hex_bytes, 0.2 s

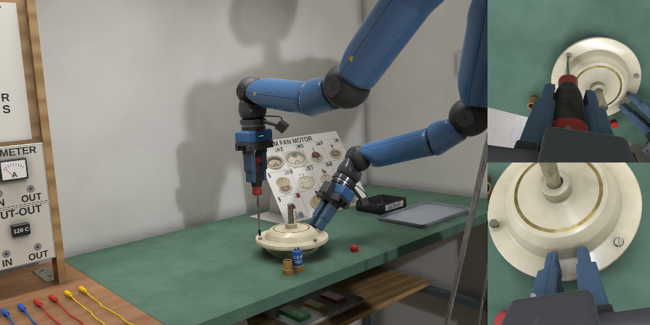R 180 374 1397, -60 74 -31, -46 0 89, 20. L 19 223 1345, 0 100 0, 70 0 71, 30. Base. Camera 438, -1 14 99, 100 6 0

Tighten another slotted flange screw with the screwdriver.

800800800800800800CAC8037F38017EC809265FF3800800800
